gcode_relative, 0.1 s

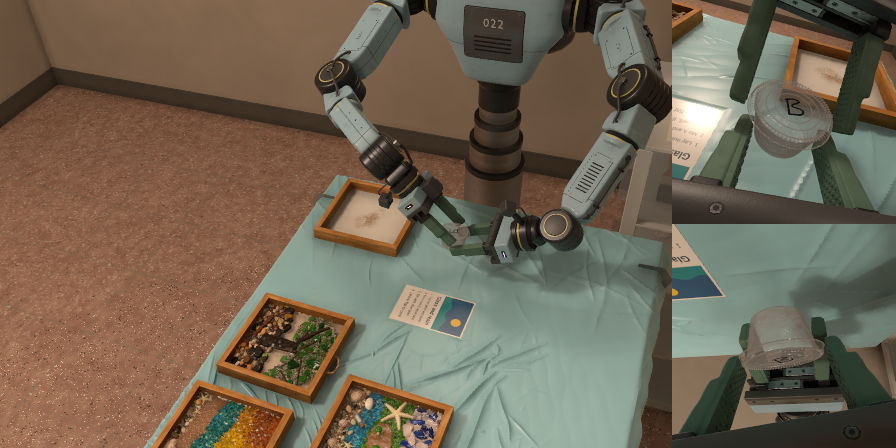R 560 53 110, 5 75 -66, -99 -5 -14, 66. L 561 68 83, 5 -93 -37, -100 -5 0, 49. Camera 1664 377 1124, -67 -36 -65, -41 91 -8

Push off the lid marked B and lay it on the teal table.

T1 G91 G1 X-0.5 Y0.3 Z1.2 A-0.1 B-1.2 C0.0 S59.5
T2 G91 G1 X-0.4 Y0.1 Z0.1 A0.0 B0.0 C0.0 S43.6
